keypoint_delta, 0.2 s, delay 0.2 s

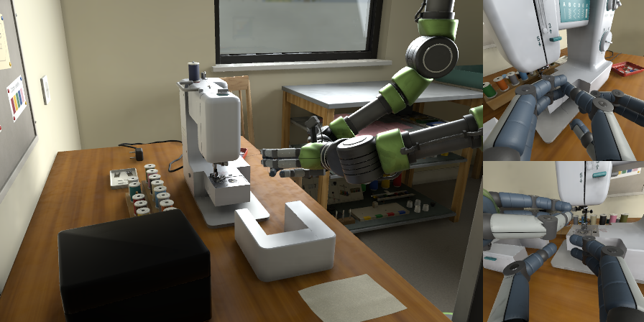R 90 337 878, -82 5 -58, -58 0 82, 20, tips 0 -19 146, 12 18 147, -12 18 147. L 59 296 860, -88 17 45, 48 17 86, 0, tips 0 4 144, 12 -4 145, -12 -4 145. Base. Camera 433, 0 34 94, 100 0 0

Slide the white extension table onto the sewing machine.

R483501483497501504502501496t500500500i500499500m500500500 L500500500t500495497i500503498m500504498
